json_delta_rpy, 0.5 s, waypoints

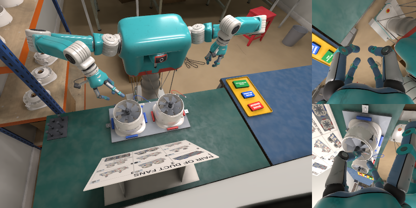R 405 -314 187, 32 34 -88, -72 69 0, 24, tips 0 -18 123, 95 0 109, 0 19 123, -90 0 114. L 303 265 180, 1 -1 -100, -6 -100 1, 31, tips 0 22 123, 22 0 123, 0 -22 123, -22 0 123. Base. Camera 846 -262 764, -50 20 -84, 28 96 6

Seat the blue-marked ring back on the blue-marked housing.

{"right": {"position": {"x": -0.6, "y": 0.3, "z": -0.5}, "grip": 0.93, "thumb": {"thumb_x": 0.0, "thumb_y": -57.6, "thumb_z": -3.5}, "index": {"index_x": 6.6, "index_y": 0.0, "index_z": -6.9}, "middle": {"middle_x": 0.0, "middle_y": 56.8, "middle_z": -2.6}, "ring": {"ring_x": -12.8, "ring_y": 0.0, "ring_z": -12.1}}, "left": {"position": {"x": -0.2, "y": 0.0, "z": 0.1}, "thumb": {"thumb_x": 0.0, "thumb_y": -0.1, "thumb_z": -0.3}, "index": {"index_x": 0.3, "index_y": 0.0, "index_z": 0.1}, "middle": {"middle_x": 0.0, "middle_y": -0.3, "middle_z": 0.1}, "ring": {"ring_x": 0.3, "ring_y": 0.0, "ring_z": -0.2}}}
